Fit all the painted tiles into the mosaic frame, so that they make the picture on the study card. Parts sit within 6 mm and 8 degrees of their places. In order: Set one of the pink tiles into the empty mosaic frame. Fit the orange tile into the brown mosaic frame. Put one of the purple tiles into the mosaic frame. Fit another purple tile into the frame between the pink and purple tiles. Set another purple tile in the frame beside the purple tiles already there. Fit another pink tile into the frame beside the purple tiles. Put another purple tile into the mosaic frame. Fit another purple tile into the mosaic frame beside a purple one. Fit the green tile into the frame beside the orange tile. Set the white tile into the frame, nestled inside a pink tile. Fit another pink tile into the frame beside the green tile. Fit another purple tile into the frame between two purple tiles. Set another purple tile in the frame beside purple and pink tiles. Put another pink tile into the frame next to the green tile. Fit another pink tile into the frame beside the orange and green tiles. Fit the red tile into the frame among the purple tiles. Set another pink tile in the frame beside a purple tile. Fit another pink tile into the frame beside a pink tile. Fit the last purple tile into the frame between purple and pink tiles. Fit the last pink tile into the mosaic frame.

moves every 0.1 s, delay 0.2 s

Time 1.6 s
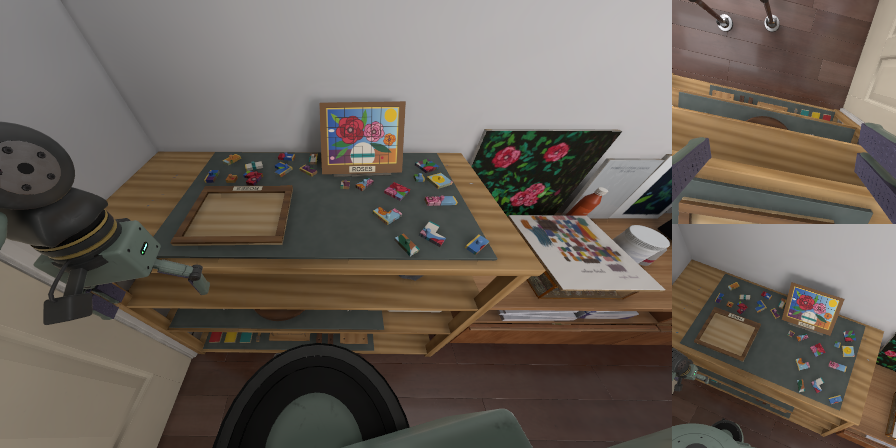C547 R431586291500600500402500479120e424551204

hold
B504502497
B514505490
B528510481
B541515473
B550519467
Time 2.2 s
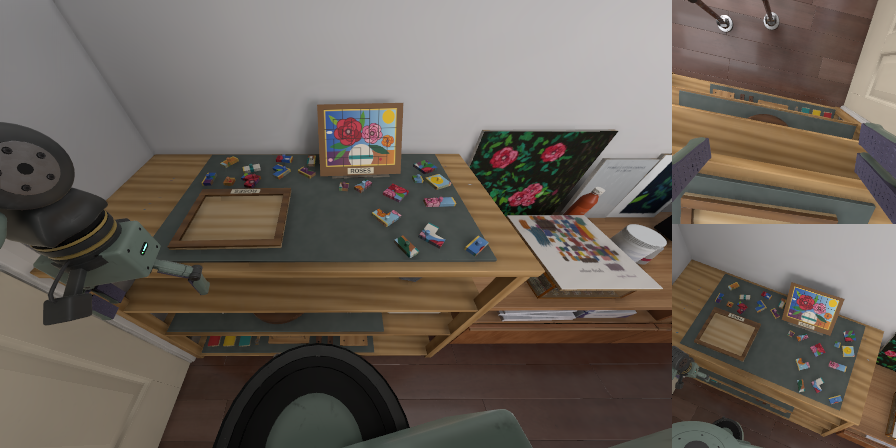C546 R431586291500600500402500479120e423551205

B554520464
B556520463
B552518465
B546516469
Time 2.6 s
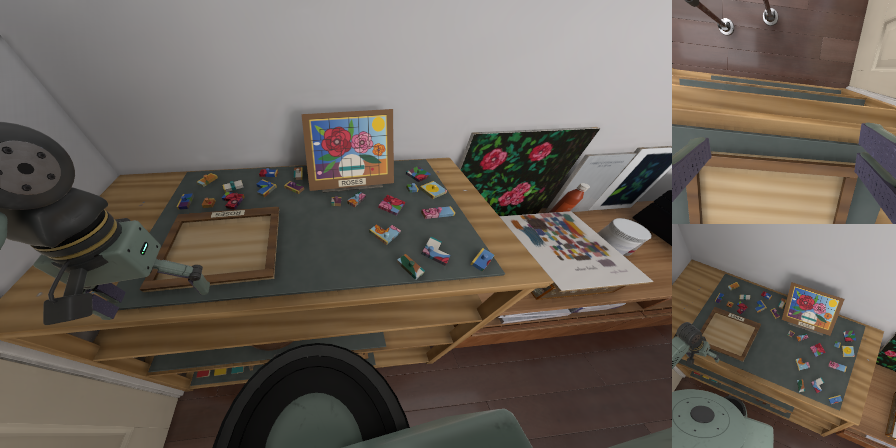C547 R431586291500600500402500479120e424551204

B534512477
B521508485
B508503494
hold
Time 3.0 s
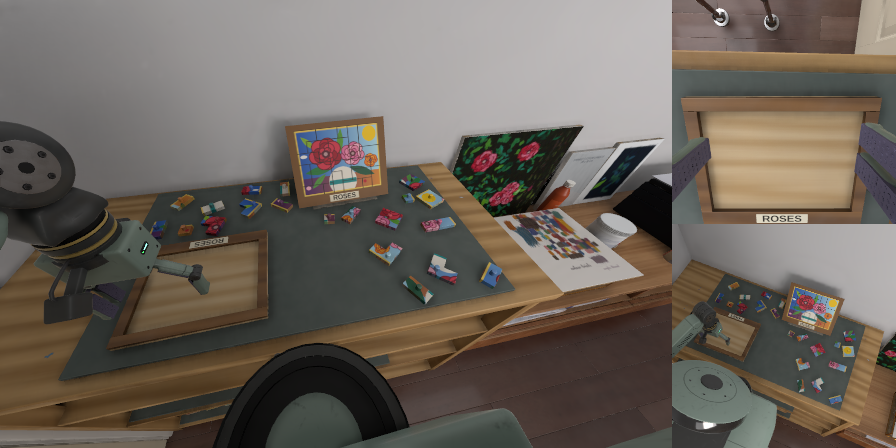C547 R432586291500600500402500479120e424550204

hold
hold
hold
hold
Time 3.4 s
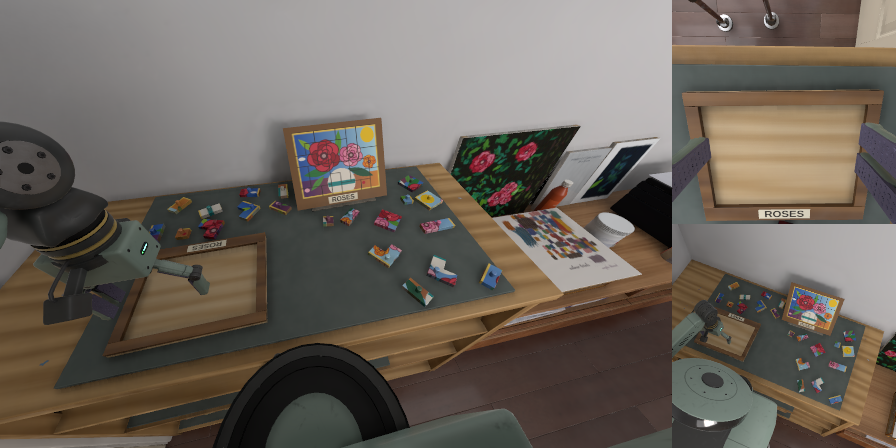C547 R431586291500600500402500479120e424551204

R502500500500500500460
R511501504500501500460
R524503508500503500460
R542505514500504500460e495488518
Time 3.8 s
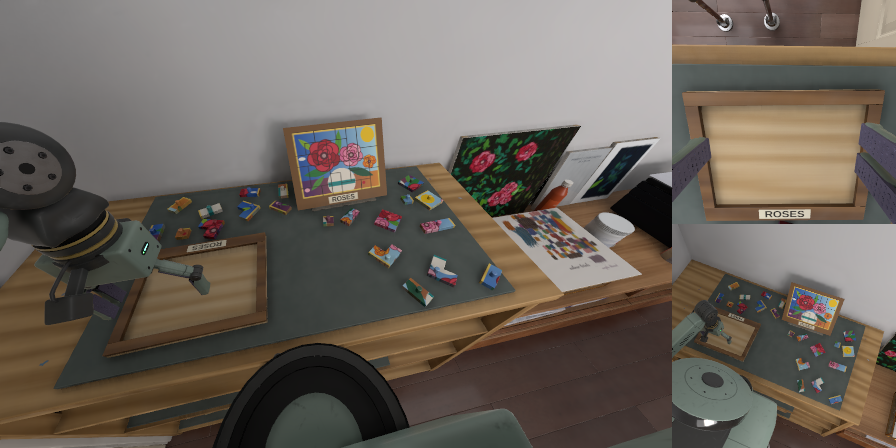C547 R433586291500600500402500480117e423550205

R555506518500505500460e494481527
R561506519500506500460e494477535
R562507518500507499460e488486546
R562507517500506499460e486492556
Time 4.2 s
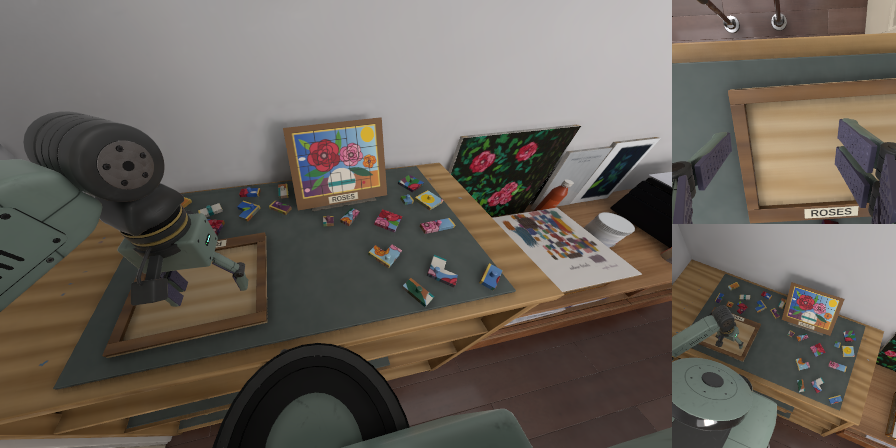C547 R455588298499600500401499487084e421543216

R562507516501506499460e487497566
R563507514501506499463e490502576
R564507511500507499500e496504585
R564508509500507499500e507503588
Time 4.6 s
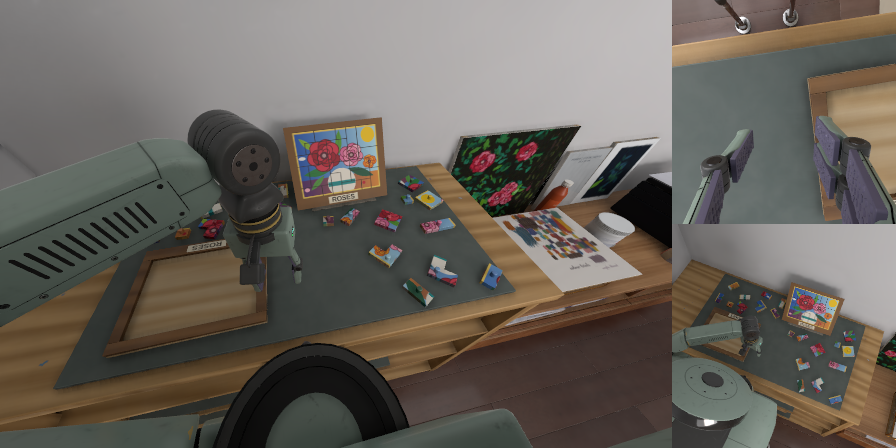C547 R482592305499600500400499496047e416540245

R564508506500506499500e517508592
R565507503500506498500e528510592
R565507501500506498500e540506585
R564506500501506499500e548504577
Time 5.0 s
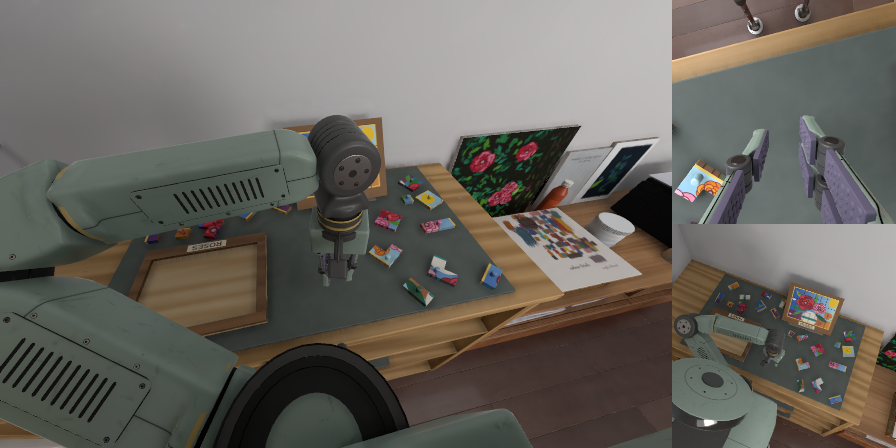C547 R509595308499600499400499506028e423542283

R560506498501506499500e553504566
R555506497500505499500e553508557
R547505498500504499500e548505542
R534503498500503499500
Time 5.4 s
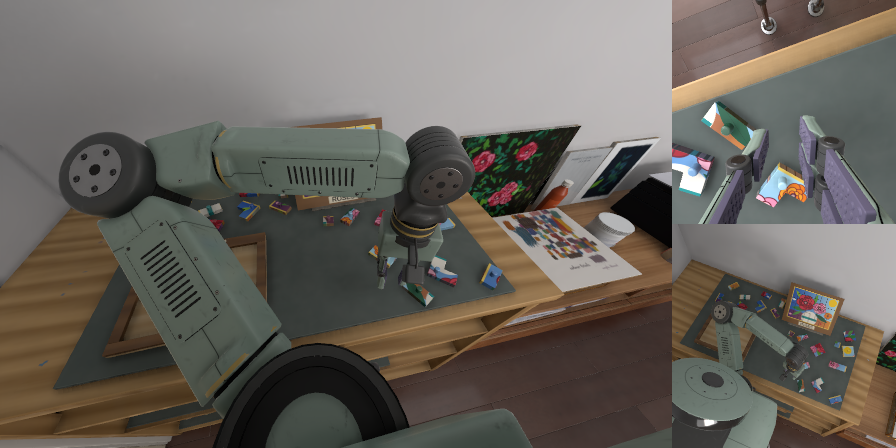C547 R535598307499600500401499515028e445543313

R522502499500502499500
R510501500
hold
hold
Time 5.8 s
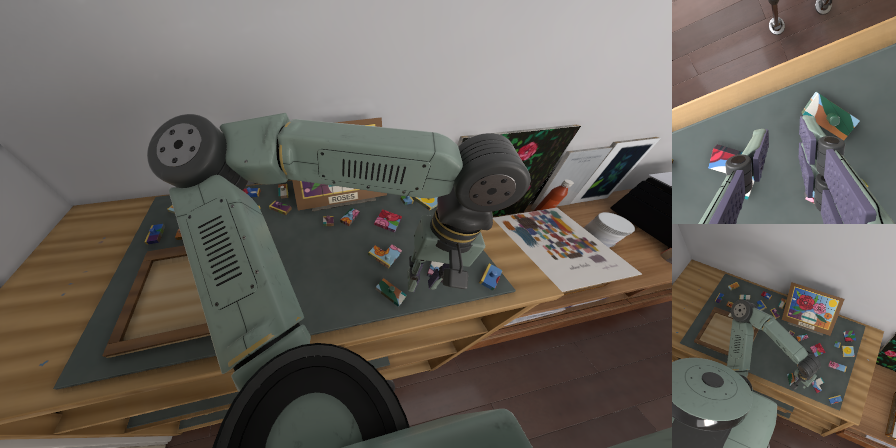C547 R545599306500600500402500518028e456542320

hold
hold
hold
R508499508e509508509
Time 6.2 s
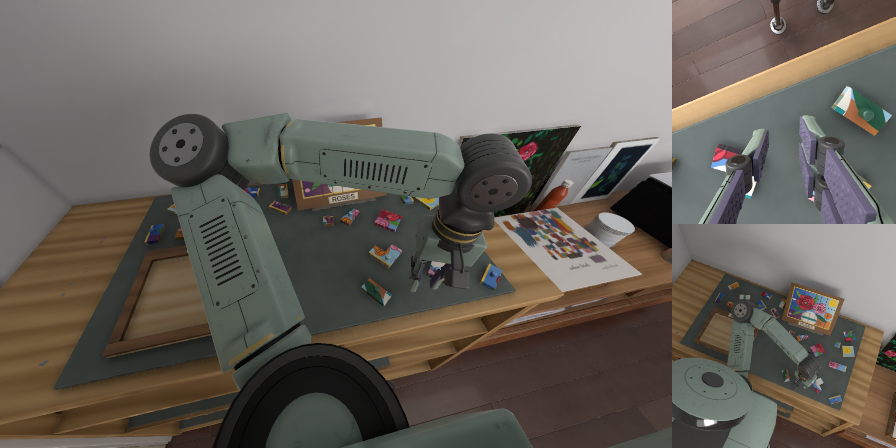C547 R545599306500600500402500518028e456542320

R517499516500498500500e518514516
R524500522500496500500e524510516
R527500524501496500500
R522500519
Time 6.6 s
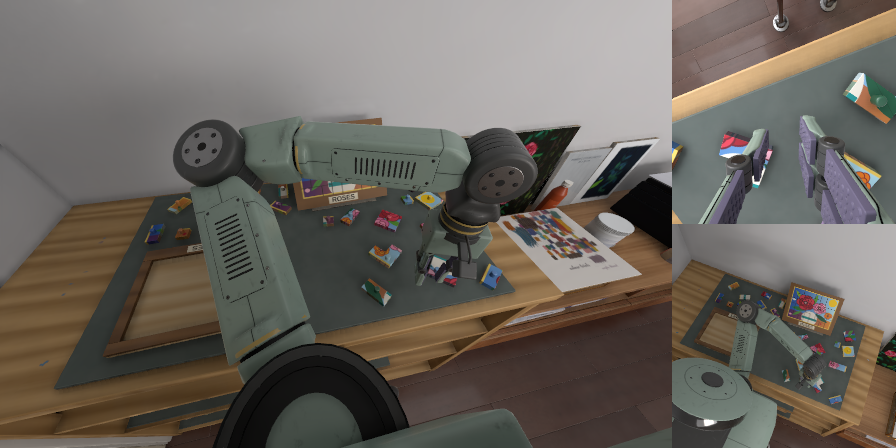C547 R551598312500600500401500515028e462546325

R513501512500499500500
R506501506
hold
hold
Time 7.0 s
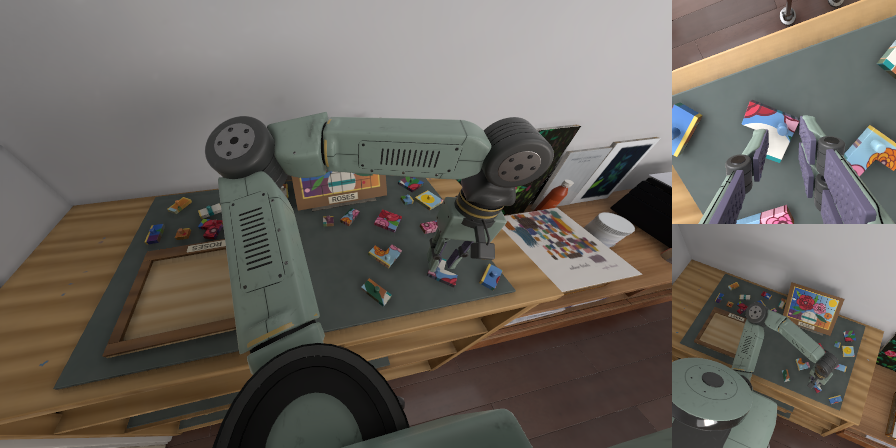C547 R558599318500600499401500513028e469546328

hold
R500507500
R500514500
R500515500
R500513500500500500472
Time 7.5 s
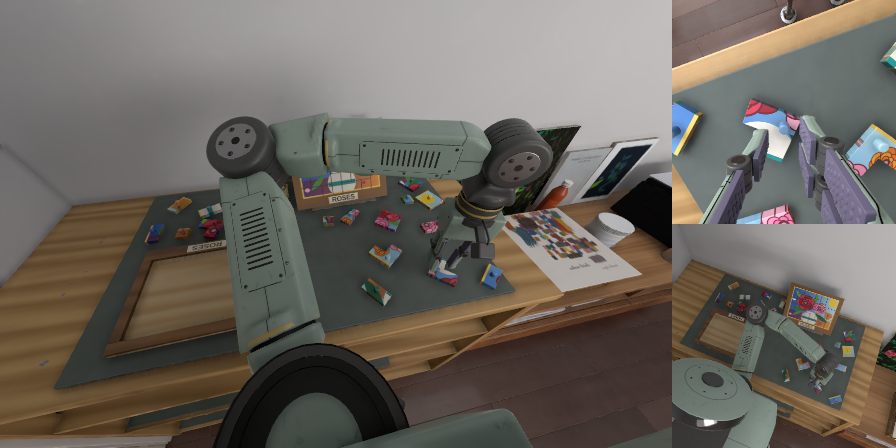C547 R558601318500600500401500513028e469547328

R500509499
R500505499
R500502500
hold
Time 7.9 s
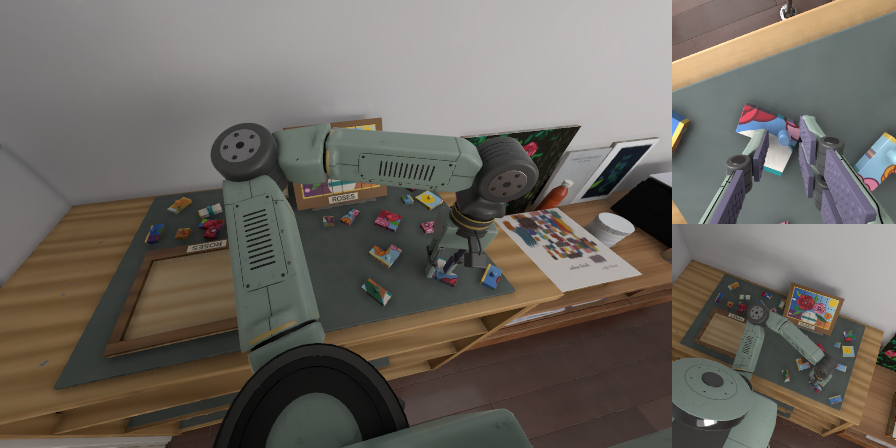C547 R558606318500600500401500513028e469549329

hold
hold
hold
hold
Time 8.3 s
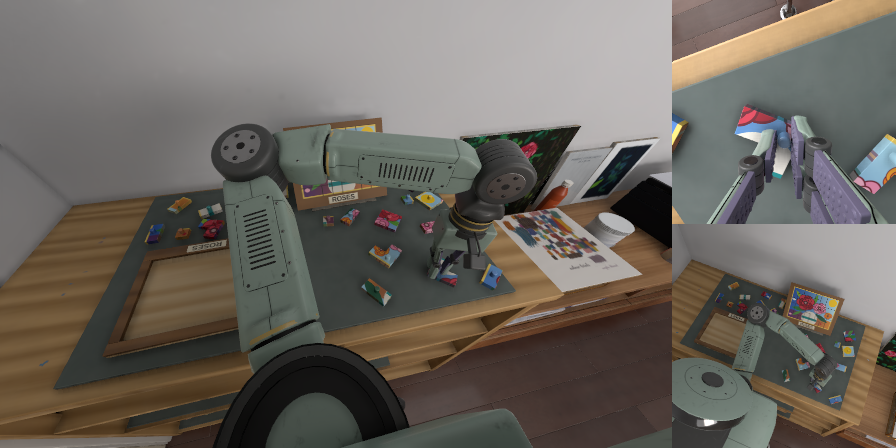C547 R558606318500600500401500513010e469549329

R500489500
R498477500500499500500
R488475500500498500500
R474479499500496500500
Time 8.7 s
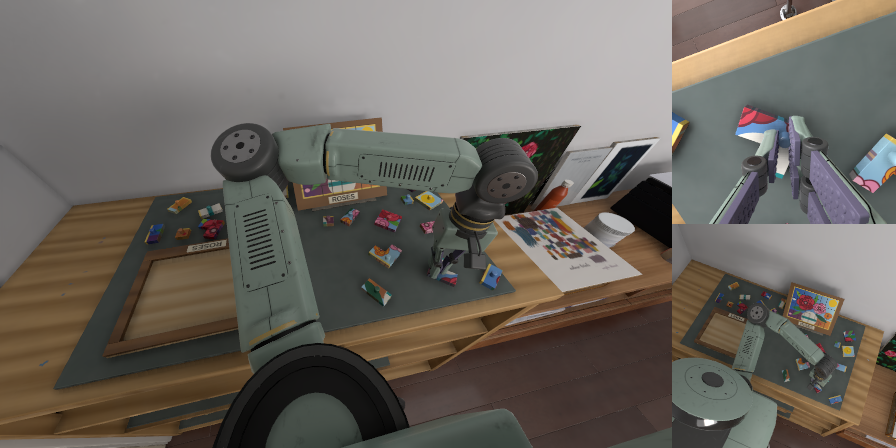C547 R558603318500600500401500512009e468547328

R455485498500493500500
R441491498500491500500
R436495498500490500500
R435497497499490501500
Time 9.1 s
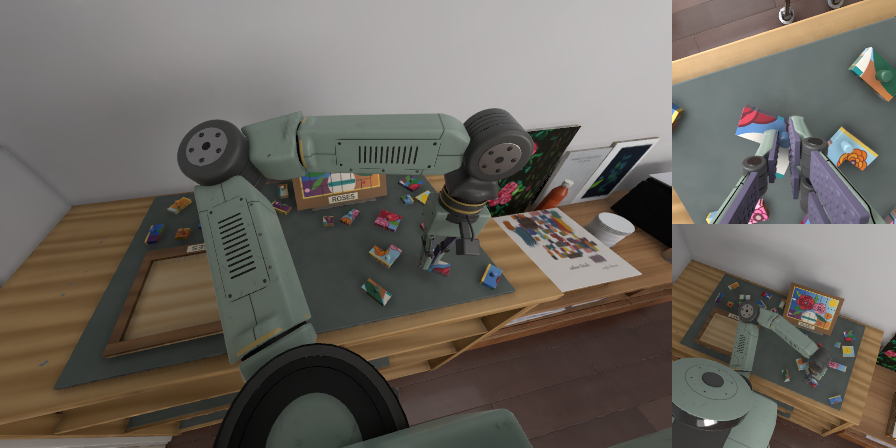C547 R544595318501600501400501504009e450547319

R434498497499490501500e444510447
R435499497499490501500e448502436
R433499497500489501500e454496425
R434500497500489501500e462498423
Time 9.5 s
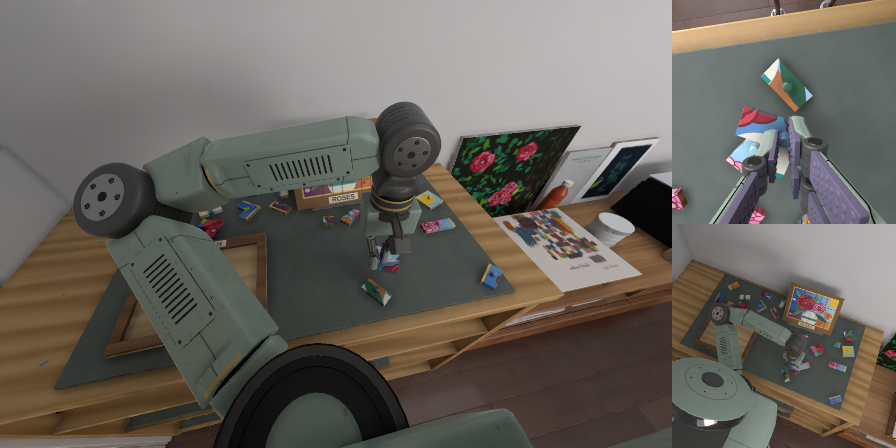C547 R516593317501600500401501489009e426552296

R434500497499490501500e471497421
R433500498499490501500e481496422
R434501498500490501500e489499428
R434501497500490501500e496498433
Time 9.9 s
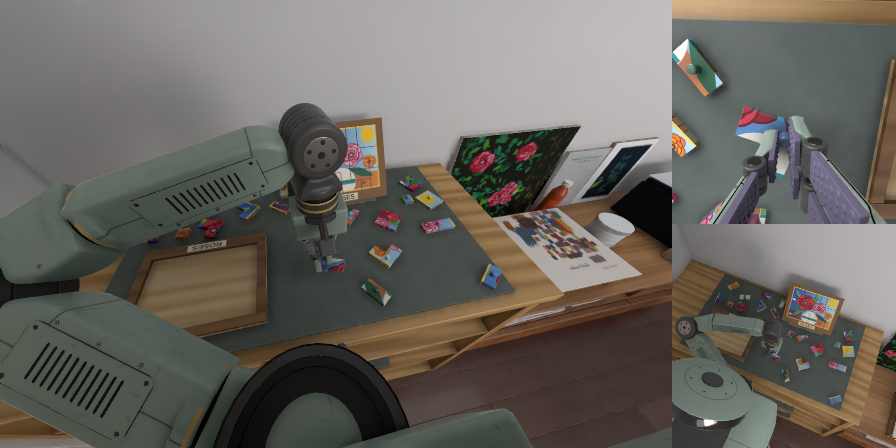C547 R488593315501600500403501474009e413551262

R433502498500489501500e500499440
R435502498500490501500e503501452
R437503498500490501500e507495459
R440503498500491501500e507496468
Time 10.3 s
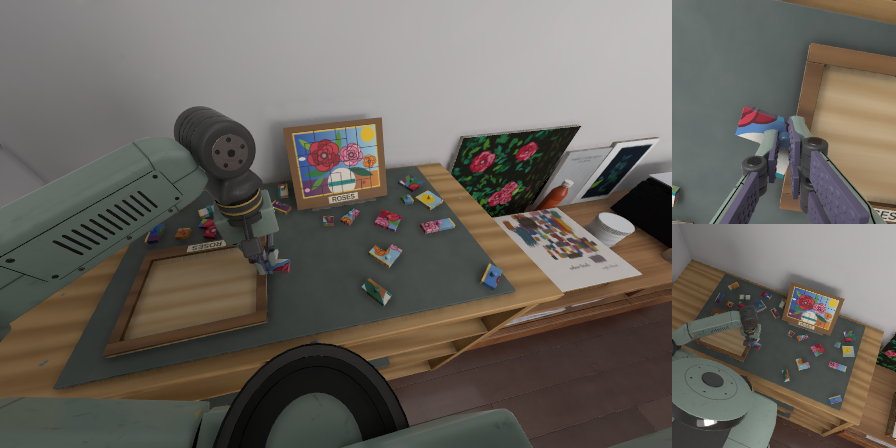C547 R459594314501600500409501459009e412552237

R443503498500491501500e504503478
R447503499500492501500e501508485
R459504499500494501500e501505491
R472505500500496501500
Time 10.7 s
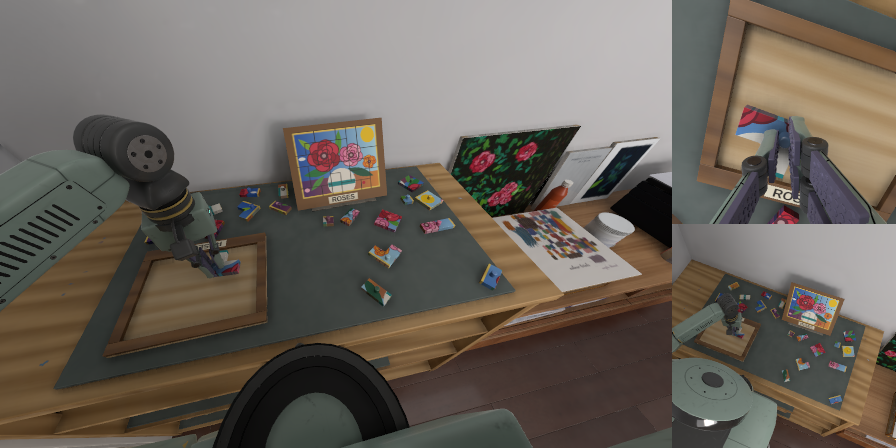C547 R434595313501600500415501447009e414553226

R484507500500497501500
R494507500
R498505500
hold
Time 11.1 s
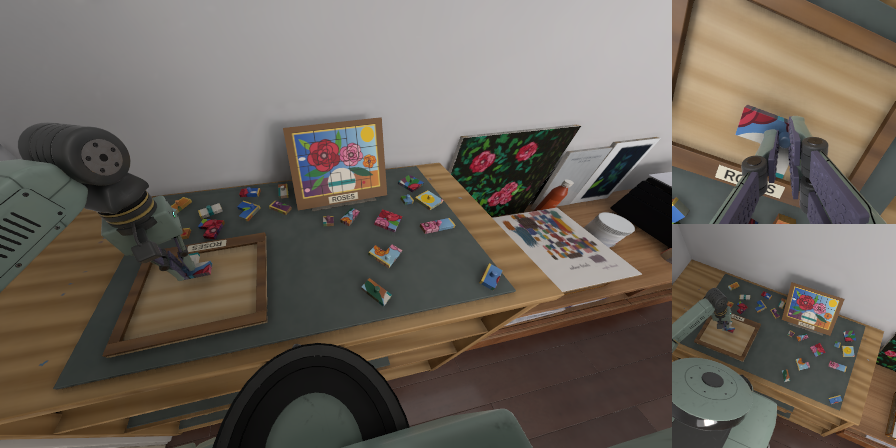C547 R423597312500600500418500442009e414555224

hold
hold
R501506501500501500500
R501511501500502500500
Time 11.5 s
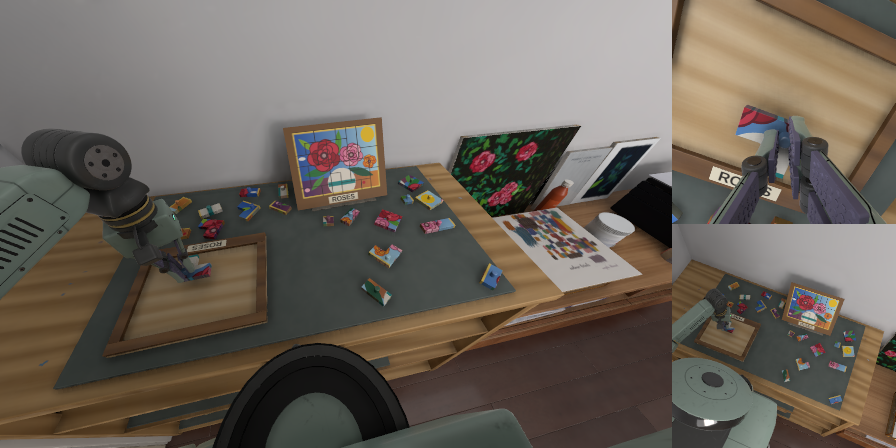C547 R423598312500600500418500442009e414555224

R500513501500502500500
R500512500
R500509500
R499505500500500500510
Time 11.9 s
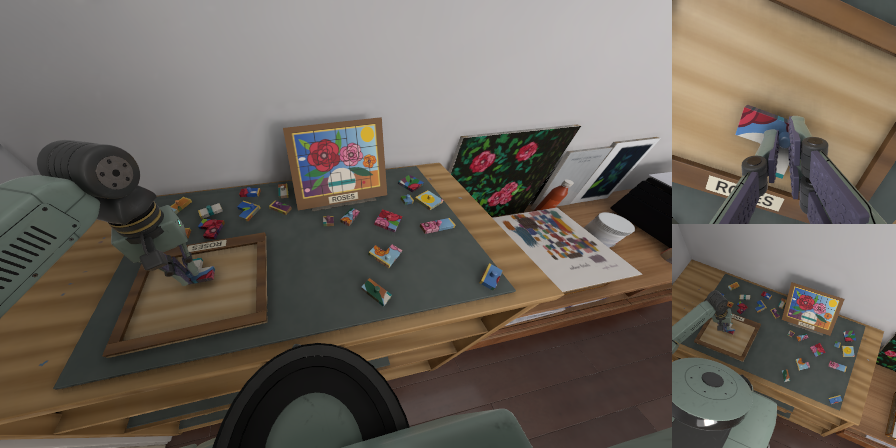C547 R423603313500600500417500444009e413558224

R500502500500500500509
R500501500
hold
hold
